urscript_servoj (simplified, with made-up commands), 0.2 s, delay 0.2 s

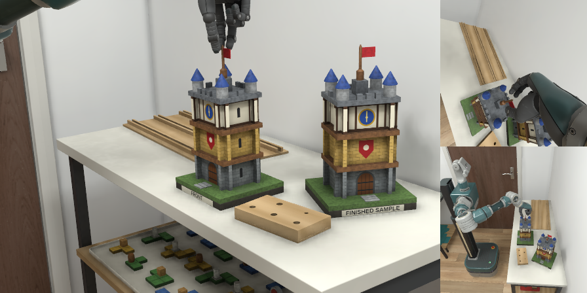R joints 129 57 -116 105 103 -58 10, 548 -178 281, 1 -5 -100, 83 56 -2, 28, tips 15 25 124, 23 69 125, 7 69 125, -10 41 64, -22 40 57. Torso joints 616. Base. Camera -111 -1160 438, 53 80 -28, 83 -56 -4
servoj([2.2570, 0.9985, -2.0195, 1.8283, 1.7896, -1.0104, 0.1814])
rq_move(180)
set_thumb([0.015, 0.025, 0.124])
set_index([0.023, 0.069, 0.125])
set_middle([0.007, 0.069, 0.125])
set_ring([-0.010, 0.041, 0.064])
set_little([-0.022, 0.040, 0.057])
set_torso([0.616])
set_base([0.000, 0.000, 0.0000])

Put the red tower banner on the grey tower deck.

servoj([2.3480, 1.0119, -1.9533, 1.8793, 1.8412, -1.1293, 0.2365])
set_thumb([0.015, 0.026, 0.124])
set_ring([-0.010, 0.041, 0.066])
set_little([-0.022, 0.040, 0.059])
set_base([0.000, 0.000, -0.0002])
